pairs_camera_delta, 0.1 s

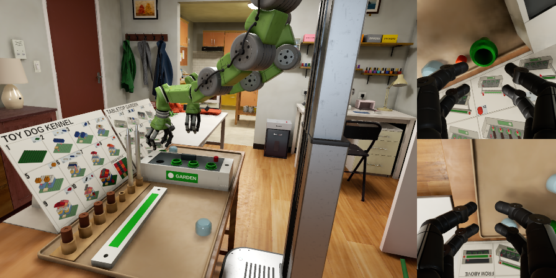R -83 -49 1297, -3 96 29, -25 27 -93, 24, tips 18 -20 146, 18 20 147, -18 20 147, -18 -20 146. L -240 26 1159, -20 88 44, -70 19 -69, 50, tips 19 33 147, 18 -33 147, -18 -33 147, -18 33 147. Base. Camera 453, 3 -96 -29

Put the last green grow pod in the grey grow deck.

R: position x=+7 y=-3 z=-2 rotation rx=+0.1 ry=-0.1 rz=+0.4 grip=+1 thumb thumb_x=+0 thumb_y=+1 thumb_z=+0 index index_x=+0 index_y=+0 index_z=+0 middle middle_x=+0 middle_y=+0 middle_z=+0 ring ring_x=+0 ring_y=+0 ring_z=+0 | L: position x=+6 y=-4 z=-2 rotation rx=+0.1 ry=-0.1 rz=+0.4 thumb thumb_x=+0 thumb_y=+0 thumb_z=+0 index index_x=+0 index_y=+0 index_z=+0 middle middle_x=+0 middle_y=+0 middle_z=+0 ring ring_x=+0 ring_y=+0 ring_z=+0 | base forward=+1 left=+0 turn_left=+0.0
